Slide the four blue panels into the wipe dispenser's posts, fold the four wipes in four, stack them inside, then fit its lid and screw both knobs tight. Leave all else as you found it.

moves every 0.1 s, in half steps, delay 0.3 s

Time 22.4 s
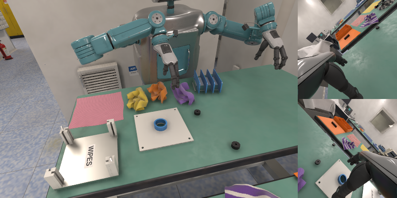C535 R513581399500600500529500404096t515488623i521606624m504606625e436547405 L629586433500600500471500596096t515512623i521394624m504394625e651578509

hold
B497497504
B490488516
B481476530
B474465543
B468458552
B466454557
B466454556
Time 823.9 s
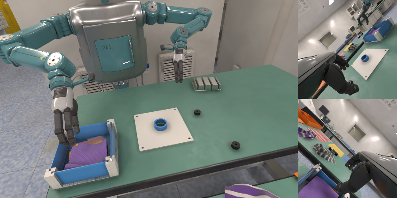C535 R438583331509592462522461411058t515510624i521584626m504584625e363541406 L526593421498594466506534594061t515491625i521415625m504415625e573548518

R414500508500510500500 B507512523
R414502508500510500500 B507512523
R411500509500510500500e436492533 B507512523
R407500507500510500500e437488535 B508513524
R407500507502510501500 B508513524
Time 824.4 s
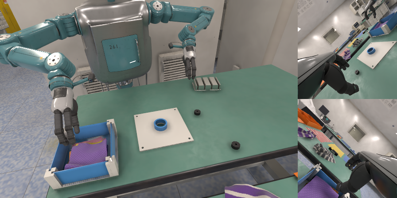C535 R438583331509592462522461411058t515510624i521584626m504584625e363540404 L540593427501594466499534594061t515491625i521415625m504415625e579548528

R409502508502510501500 B507513524
R408502510500510500500 B507513525
R405500510500510500500 B508513525
R406498509500510500500 B508513524
R409500508502510501500 B507512524
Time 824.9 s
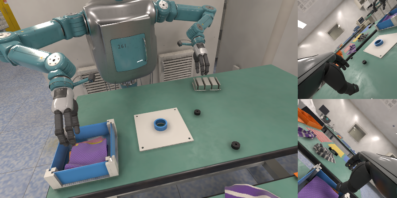C535 R438584331509592462522461411058t515510624i521584626m504584625e363538405 L555593435504594467490534594061t515491625i521415625m504415625e585548539

R409500508502510501500 B507512524
R411500509500510500500 B507512523
R414502508500510500500 B507512523
R416500508500510500500 B507512522
R417500506500508500500 B507512522
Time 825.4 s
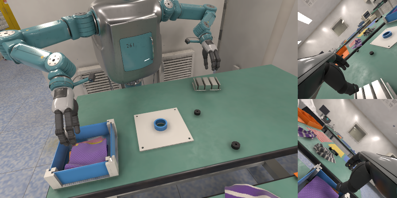C535 R438583331509592462522461411058t515510624i521584626m504584625e366538408 L570593445507594467481534592061t515491625i521415625m504415625e590548551

R422500507500508500500 B506511521
R425500506500508500500 B506510520
R426500507500508500500e466498545 B506510519
R432502506500508500500e471502541 B506510518
R437500505500508500500e475502539 B505509517
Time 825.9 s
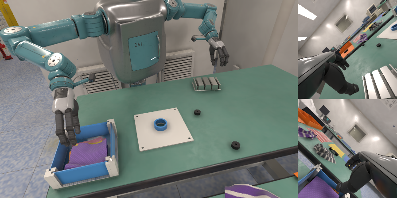C535 R439583331509592462522461411058t515510624i521584626m504584625e370536413 L583593455510594468474534590061t515491625i521415625m504415625e594548562

R440498504500506500500 L500498500 B505508515
R442502505502506501500 B504507514
R450502503500506500500 B504507513
R457500503500506500500 B504506512
R462500504 B503505510
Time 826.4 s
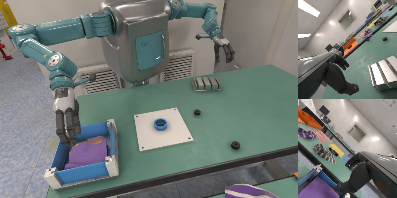C535 R439583331509592462522461411058t515510624i521584626m504584625e374535419 L592593464512594468468534588061t515491625i521415625m504415625e596548572

R466500502500504500500 B503505509
R470500502 B502504507
R480500501500502500500 B502503506
R483500501 B501502505
R488500500 B501501503
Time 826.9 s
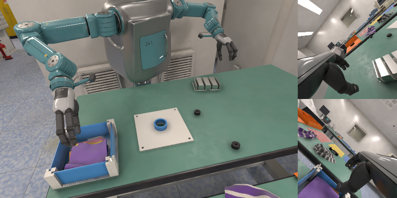C535 R439583331509592462522461411058t515510624i521584626m504584625e378534422 L598593470513594469464534587061t515491625i521415625m504415625e597548578

R494500501
hold
hold
hold
R507500507502500501500t500495500i500504500m500504500
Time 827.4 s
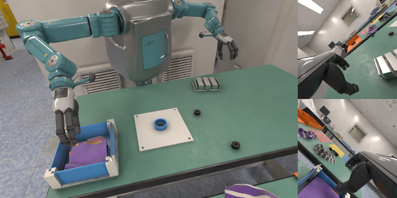C535 R439583331509592462523461411058t515510624i521584626m504584625e379533423 L599593472514594469463534586061t515491625i521415625m504415625e597548580

R518502516504500500500t500491500i500508500m500508500
R535504527506498502500t500492500
R549504539509498504500
R561504549512498503500
R567506558515498503500
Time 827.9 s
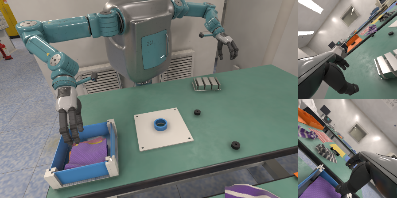C535 R441584333509593464523463410069t515505625i521589626m504589625e379533423 L599593472514594469463534586061t515491625i521415625m504415625e597548579

R572506561517496504500
R572508561516496505500
R575510558516496505500
R576514556515498503500
R577518554515498503500
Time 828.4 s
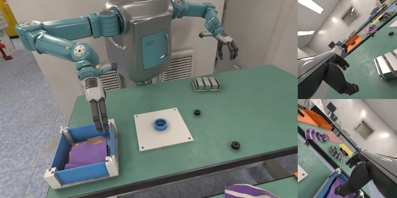C535 R458585348507597476526475407074t515502624i521591626m504591625e383533417 L599593472514594469463534586061t515491625i521415625m504415625e597548579

R577522550514498504500
R577526547514500504500
R578528546514500504500
R576530544512500503500e584516444
R573532542511500505500
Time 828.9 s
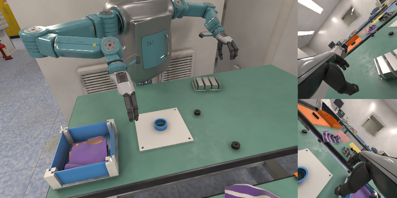C535 R478590363504599488528488405074t515502624i521591626m504591625e395536403 L599593472514594469463534586061t515491625i521415625m504415625e597548579

R563530536509500504500
R550532530508500503500
R535530520
R521528511
R513522506
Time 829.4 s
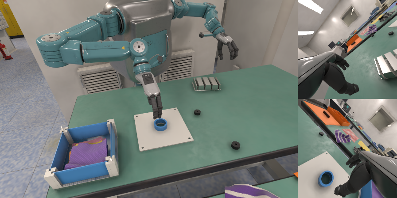C535 R496598374500600499528499404074t515502624i521591626m504591625e415540389 L599593472514594469463534586061t515491625i521415625m504415625e597548579

R508514503501500498500
hold
hold
hold
R500504500
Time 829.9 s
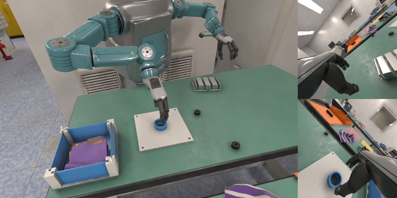C535 R501604376500600500528500404074t515502624i521591626m504591625e422544386 L599593472514594469463534586061t515491625i521415625m504415625e597548579

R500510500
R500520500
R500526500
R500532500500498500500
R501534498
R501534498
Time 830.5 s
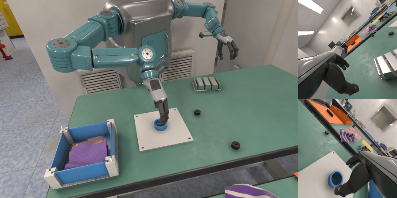C535 R501606376500600500528500404074t515502624i521591626m504591625e423545386 L599593472514594469463534586061t515491625i521415625m504415625e597548579

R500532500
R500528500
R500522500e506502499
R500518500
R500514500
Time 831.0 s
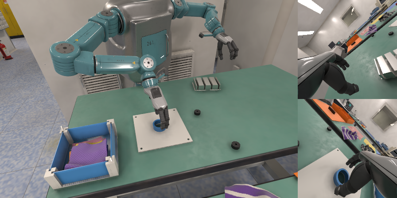C535 R501615376500600500529500404074t515502624i521591626m504591625e424548387 L599593472514594469463534586061t515491625i521415625m504415625e597548579

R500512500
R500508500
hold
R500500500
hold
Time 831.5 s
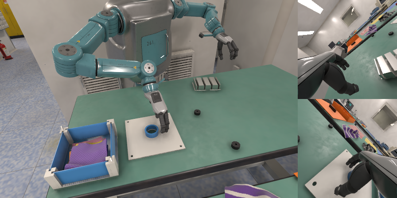C535 R501619376500600500529500404074t515502624i521591626m504591625e425549387 L599593472514594469463534586061t515491625i521415625m504415625e597548579

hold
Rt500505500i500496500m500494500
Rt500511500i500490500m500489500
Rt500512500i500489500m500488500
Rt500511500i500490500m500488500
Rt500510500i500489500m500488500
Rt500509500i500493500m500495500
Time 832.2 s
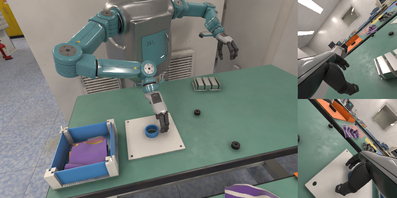C535 R501620376500600500529500404061t515508625i521585626m504584625e425549387 L599593472514594469463534586061t515491625i521415625m504415625e597548579

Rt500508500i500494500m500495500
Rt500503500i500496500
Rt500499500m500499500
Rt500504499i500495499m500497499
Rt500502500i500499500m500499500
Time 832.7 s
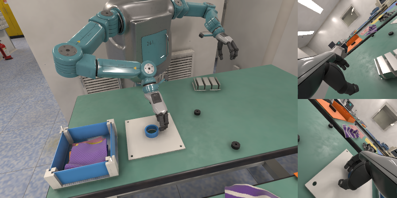C535 R501620376500600500529500404035t515522625i521572626m504572625e425549387 L599593472514594469463534586061t515491625i521415625m504415625e597548579

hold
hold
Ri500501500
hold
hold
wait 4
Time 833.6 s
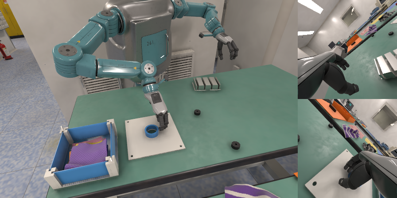C535 R501620376500600500529500404031t515524625i521570626m504570625e425549387 L599593472514594469463534586061t515491625i521415625m504415625e597548579

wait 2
R502498501t500495500i500505500m500505500
R502496501t500489500i500510500m500511500
R504490500t500484500i500515500m500516500
R504486500t500484500i500515500m500515500
R501482498500502500500m500510500
R498480496
R493478493
R487480491
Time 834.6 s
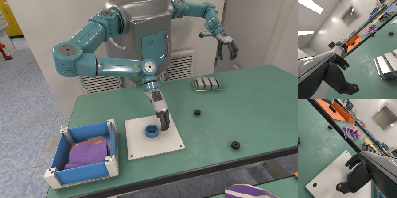C535 R502618376500600500529500404064t515507625i521587626m504587625e425549386 L599593472514594469463534586061t515491625i521415625m504415625e597548579

R482486488
R480492483
R476496478
R474500478
R474502478
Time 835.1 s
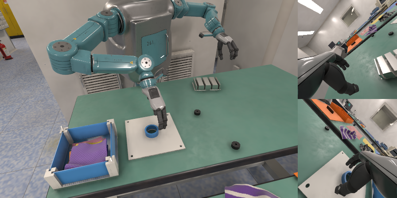C535 R499613374500600500528500404070t515504625i521589626m504589625e422547387 L599593472514594469463534586061t515491625i521415625m504415625e597548579

R477502480
R482506484
R488510490
R493514496
R498516499
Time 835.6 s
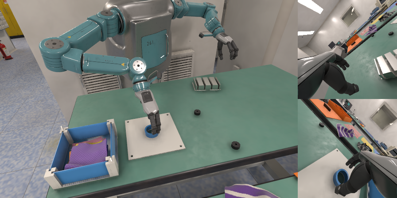C535 R492613368500600500528500404070t515504625i521589626m504589625e415545390 L599593472514594469463534586061t515491625i521415625m504415625e597548579

R500518500
R500516500
R500514500
R500512500
R500510500
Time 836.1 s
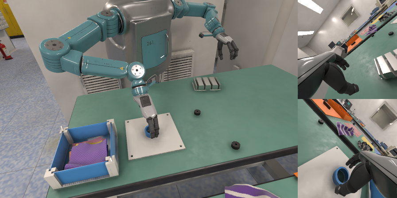C535 R491617367500600500528500404070t515504625i521589626m504589625e414545390 L599593472514594469463534586061t515491625i521415625m504415625e597548579

R500506500
hold
hold
Rt500502500i500499500m500497500
Rt500507500i500493500m500492500
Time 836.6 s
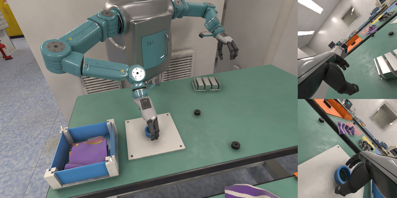C535 R491619367500600500528500404070t515504625i521589626m504589625e414546390 L599593472514594469463534586061t515491625i521415625m504415625e597548579

Rt500511500i500490500m500489500
Ri500491500m500495500
Rt500503500i500496500m500496500
Rt500499500i500500499m500499500
Rt500503499i500498499m500498499
Rt500507499i500495499m500496499
hold
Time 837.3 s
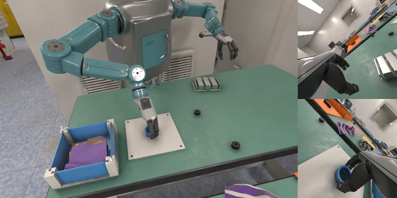C535 R491619368500600500528500404052t515512625i521580626m504580626e414546390 L599593472514594469463534586061t515491625i521415625m504415625e597548579

Rt500507500i500494500m500496500
Rt501508500
hold
Rt501507500
Rt500505500i499496500m500498500
Rt500503500i499497500
Ri500498500m500499500
R500502500t501502500
Ri500498500
hold
hold
hold
hold
Rt500506499i500496499m500498499
Rt501511499i500493499m501497499
Rt501513498i500492499m501496499
hold
Rt501513498i499491499m500495499
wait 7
R500498500
R500496500
R500492500
R500488500
R500486500
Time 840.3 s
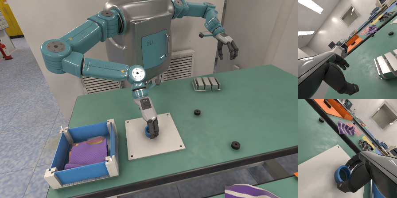C535 R491619367500600500528500404048t515514624i521577625m504577625e414546390 L599593472514594469463534586061t515491625i521415625m504415625e597548579

R500484500
R503482499
R503482499
R500484500
R500488500
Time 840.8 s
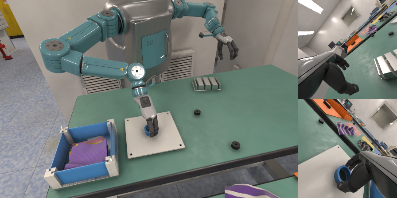C535 R491617368500600500528500404048t515514624i521577625m504576625e414546390 L599593472514594469463534586061t515491625i521415625m504415625e597548579

R500490500
hold
hold
R500498500
hold
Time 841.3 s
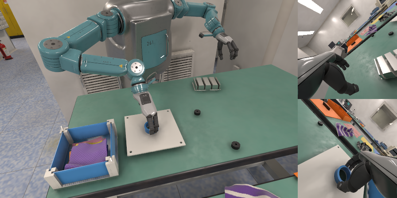C535 R491614367500600500528500404048t515514624i521577625m504576625e413545390 L599593472514594469463534586061t515491625i521415625m504415625e597548579

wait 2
R500494500
R498488499
R498478499
R498472499
R497464501
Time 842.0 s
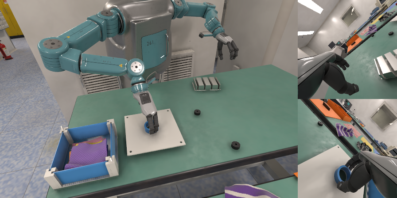C535 R491613367500600500528500404048t515514624i521577625m504576625e413545390 L599593472514594469463534586061t515491625i521415625m504415625e597548579

R496460500
R497458498
R497458498
R497460498
R493462496
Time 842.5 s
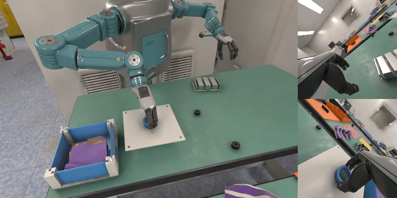C535 R491605367500600500528500404048t515514624i521577625m504576625e411542391 L599593472514594469463534586061t515491625i521415625m504415625e597548579

R487466494
R480468490
R473476487
R465480484500498500500
R459484483
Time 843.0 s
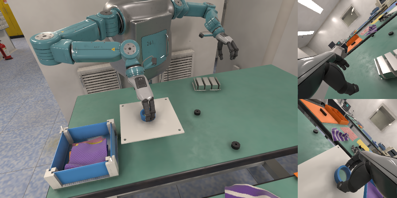C535 R489595366500600500528500404048t515514624i521577625m504576625e408539393 L599593472514594469463534586061t515491625i521415625m504415625e597548579

R455488481
R450492477
R447496475
R445496474
R443498475e464496534
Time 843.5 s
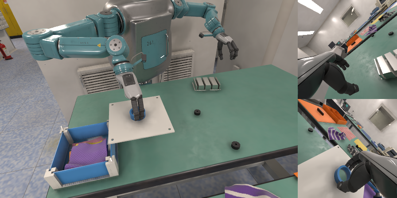C535 R479591362500600500529500404048t515514624i521577625m504576625e400537398 L599593472514594469463534586061t515491625i521415625m504415625e597548579

R443498475e467500533
R443498475
R443498475
R440500475
R443498475
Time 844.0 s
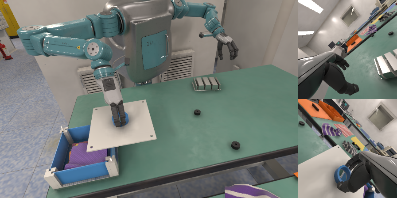C535 R465590355500600500529500404048t515514624i521577625m504576625e390535408 L599593472514594469463534586061t515491625i521415625m504415625e597548580

R443498475
R444498476
R449500476
R455500481
R463500483e491504513
